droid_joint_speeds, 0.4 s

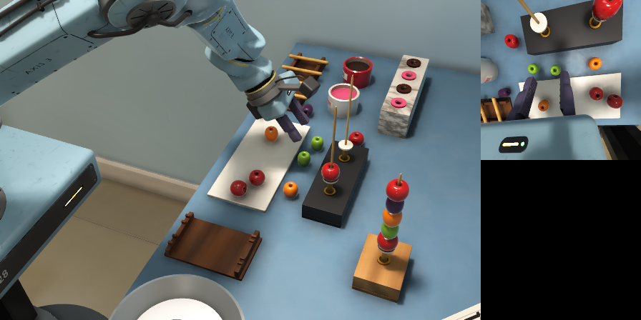R joints -21 57 43 106 -118 63 -73, 488 394 92, 55 3 -83, 6 -100 0, 40. Torso joints 531. Camera 739 -334 740, -33 66 -68, 91 40 -5

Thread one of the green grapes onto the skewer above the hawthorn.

[-0.30, 0.25, -0.05, -0.42, 0.08, 0.17, -0.02, 0.45, 0.001]
